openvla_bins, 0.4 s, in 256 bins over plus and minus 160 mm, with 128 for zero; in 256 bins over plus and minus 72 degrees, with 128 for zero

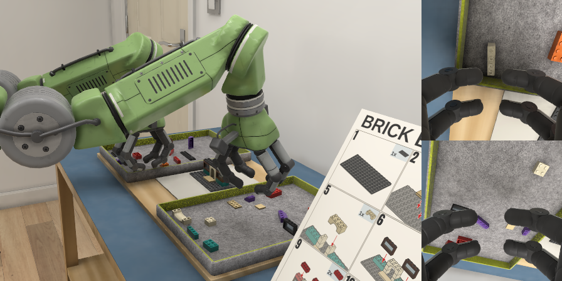R 77 79 815, 14 87 48, -79 -20 58, 24, tips 18 -20 130, 18 20 130, -18 20 131, -18 -20 131. L -150 61 1055, -1 95 30, 79 -18 59, 17, tips 18 16 131, 18 -16 131, -18 -16 131, -18 16 131. Base. Camera 425, 1 -95 -31

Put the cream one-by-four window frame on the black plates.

128 128 128 128 128 128 49 128 128 128 128 128 128 128 128 128 128 128 128 128 135 130 128 127 129 34 128 128 128 128 128 128 128 128 128 128 128 128 128 128 128
